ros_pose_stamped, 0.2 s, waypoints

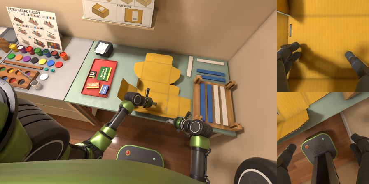R 323 -182 69, 11 -10 -99, -36 -93 6, 120, tips 0 -69 145, 12 68 147, -12 68 147. L 478 38 22, 44 1 -90, -8 -100 -5, 99, tips 0 59 145, 12 -58 147, -12 -58 147. Base. Camera 91 13 891, 45 10 -89, 21 -98 0
right_pose: {position: {x: 0.3228, y: -0.1823, z: 0.0695}, orientation: {x: 0.980, y: -0.182, z: 0.062, w: 0.040}}
right_gripper: {position: 0.1202}
right_thumb: {thumb_x: 0.0000, thumb_y: -0.0692, thumb_z: 0.1453}
right_index: {index_x: 0.0115, index_y: 0.0682, index_z: 0.1465}
right_middle: {middle_x: -0.0115, middle_y: 0.0680, middle_z: 0.1469}
left_pose: {position: {x: 0.4780, y: 0.0378, z: 0.0216}, orientation: {x: -0.973, y: 0.046, z: -0.226, w: 0.014}}
left_gripper: {position: 0.0992}
left_thumb: {thumb_x: 0.0000, thumb_y: 0.0585, thumb_z: 0.1454}
left_index: {index_x: 0.0115, index_y: -0.0578, index_z: 0.1469}
left_middle: {middle_x: -0.0115, middle_y: -0.0577, middle_z: 0.1469}
base: {forward: 0.0000, left: 0.0000, turn_left: 0.000}

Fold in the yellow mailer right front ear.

right_pose: {position: {x: 0.3286, y: -0.2102, z: 0.0444}, orientation: {x: 0.962, y: -0.258, z: 0.069, w: 0.059}}
right_gripper: {position: 0.1259}
right_thumb: {thumb_x: 0.0000, thumb_y: -0.0732, thumb_z: 0.1453}
right_index: {index_x: 0.0115, index_y: 0.0722, index_z: 0.1465}
right_middle: {middle_x: -0.0115, middle_y: 0.0720, middle_z: 0.1470}
left_pose: {position: {x: 0.4768, y: 0.0388, z: 0.0137}, orientation: {x: -0.974, y: 0.046, z: -0.221, w: 0.018}}
left_gripper: {position: 0.1026}
left_thumb: {thumb_x: 0.0000, thumb_y: 0.0615, thumb_z: 0.1454}
left_index: {index_x: 0.0115, index_y: -0.0574, index_z: 0.1468}
left_middle: {middle_x: -0.0115, middle_y: -0.0589, middle_z: 0.1472}
